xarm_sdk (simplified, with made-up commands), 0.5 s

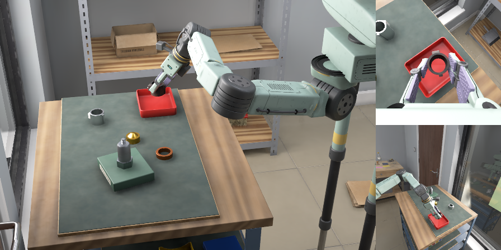R 682 -331 93, 45 -36 -82, -63 -78 0, 44. Camera 908 1345 985, -16 -83 -53, -98 19 0
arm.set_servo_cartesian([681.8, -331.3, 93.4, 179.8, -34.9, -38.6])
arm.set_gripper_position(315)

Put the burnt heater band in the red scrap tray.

arm.set_servo_cartesian([681.9, -330.5, 75.5, 179.8, -34.9, -38.6])
arm.set_gripper_position(246)
